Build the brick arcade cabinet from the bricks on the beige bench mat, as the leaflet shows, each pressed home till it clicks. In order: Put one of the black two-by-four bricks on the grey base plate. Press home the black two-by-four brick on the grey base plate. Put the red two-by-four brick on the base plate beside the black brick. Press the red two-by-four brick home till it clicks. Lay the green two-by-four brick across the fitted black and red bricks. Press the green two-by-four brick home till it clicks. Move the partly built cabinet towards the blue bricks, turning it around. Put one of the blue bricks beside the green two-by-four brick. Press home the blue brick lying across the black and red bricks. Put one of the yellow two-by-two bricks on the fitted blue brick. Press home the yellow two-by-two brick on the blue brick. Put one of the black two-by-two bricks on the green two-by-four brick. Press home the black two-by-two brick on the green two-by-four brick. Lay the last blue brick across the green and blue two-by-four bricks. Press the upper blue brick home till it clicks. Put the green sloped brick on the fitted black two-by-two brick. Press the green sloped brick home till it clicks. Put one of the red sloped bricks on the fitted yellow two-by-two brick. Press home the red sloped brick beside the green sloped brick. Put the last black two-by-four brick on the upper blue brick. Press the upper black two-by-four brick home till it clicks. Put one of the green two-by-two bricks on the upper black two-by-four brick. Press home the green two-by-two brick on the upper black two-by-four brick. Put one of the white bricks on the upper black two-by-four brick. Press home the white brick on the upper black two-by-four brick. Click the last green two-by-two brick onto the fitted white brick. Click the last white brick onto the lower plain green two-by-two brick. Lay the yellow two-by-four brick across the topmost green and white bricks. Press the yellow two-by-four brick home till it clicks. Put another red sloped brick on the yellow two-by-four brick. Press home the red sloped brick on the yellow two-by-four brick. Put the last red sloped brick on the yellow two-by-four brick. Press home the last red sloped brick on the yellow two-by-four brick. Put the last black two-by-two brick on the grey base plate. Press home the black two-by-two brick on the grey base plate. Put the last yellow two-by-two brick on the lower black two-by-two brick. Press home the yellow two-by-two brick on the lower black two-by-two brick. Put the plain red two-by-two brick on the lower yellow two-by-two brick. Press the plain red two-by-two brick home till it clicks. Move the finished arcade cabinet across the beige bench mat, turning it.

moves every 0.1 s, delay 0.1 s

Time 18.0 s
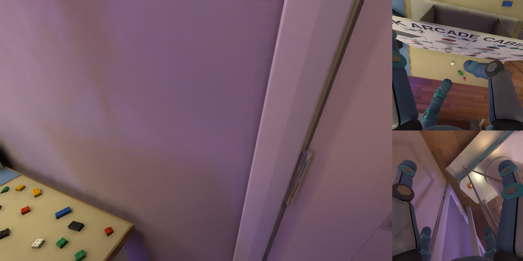C528 R555635237500600498400500501126t500427623i572500623m500572623r428500623e613538226 L368523267500600500583500556027t500520623i595500610m500480623r405500610e360440203 E501528

R500499499
hold
hold
B500500500 E502501
E518507
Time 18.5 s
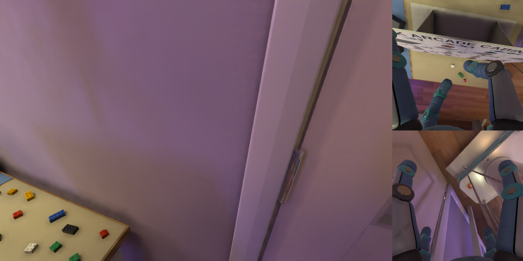C528 R555635237500600498400500501126t500427623i572500623m500572623r428500623e613538227 L368523267500600500583500556027t500520623i595500610m500480623r405500610e360440201 E501528

E547518
E582530
E610541
E624546
E621545
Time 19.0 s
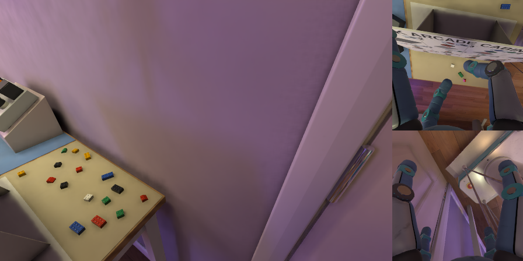C536 R555631217500600498407500536126t500427623i572500623m500572623r428500623e606535189 L390520312500600500597500524027t500520623i595500610m500480623r405500610e360437253 E522536

E602538
E568525
hold
hold
hold
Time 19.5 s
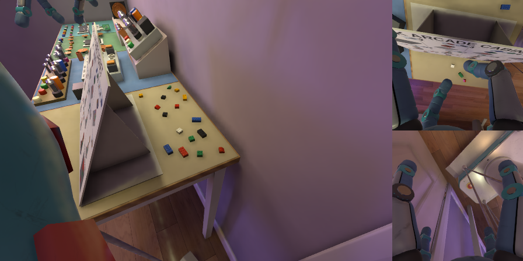C545 R546628197499600499430500572126t500427623i572500623m500572623r428500623e580532149 L436517352500600500598500481027t500520623i595500610m500480623r405500610e384434311 E546545

hold
hold
hold
hold
B502500493
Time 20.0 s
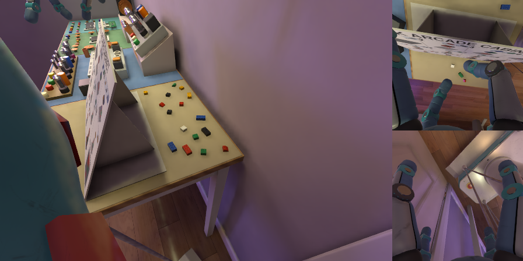C545 R545628197499600499431500572126t500427623i572500623m500572623r428500623e579532149 L437517352500600500598500480027t500520623i595500610m500480623r405500610e384434312 E547545

B507500478
L502499501 B512500460
B516500444
L502499501 B518499435
B517499436
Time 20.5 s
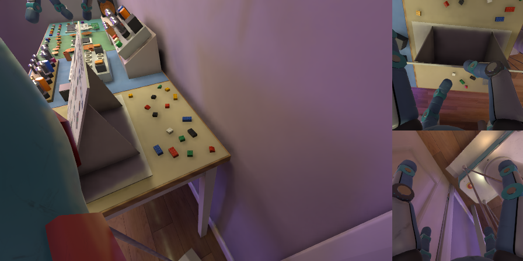C545 R545628197499600499431500572126t500427623i572500623m500572623r428500623e578532148 L437517352500600500598500480027t500520623i595500610m500480623r405500610e387434316 E547545

B513498448
L499499499 B508497468
hold
L496499498
hold
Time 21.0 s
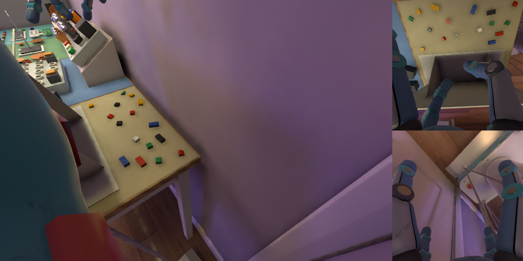C545 R545628197499600499431500572126t500427623i572500623m500572623r428500623e579532149 L437517352500600500598500480027t500520623i595500610m500480623r405500610e384434312 E547545

hold
hold
L501499500
hold
hold
